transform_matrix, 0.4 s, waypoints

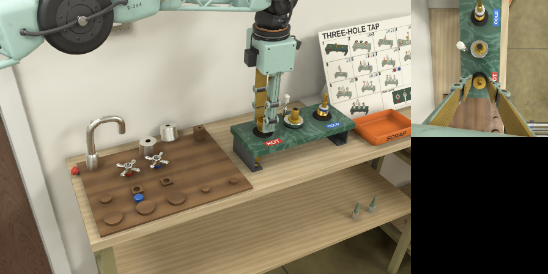R 1136 216 118, 3 0 -100, -14 -99 0, 47. Camera 588 -576 720, 35 74 -57, 91 -42 1
matrix: 0.990 -0.136 0.028 1.136 -0.136 -0.991 0.001 0.216 0.028 -0.005 -1.000 0.118; gripper: 0.047

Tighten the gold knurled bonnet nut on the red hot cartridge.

matrix: 0.990 -0.139 0.028 1.136 -0.139 -0.990 0.001 0.216 0.028 -0.005 -1.000 0.118; gripper: 0.026
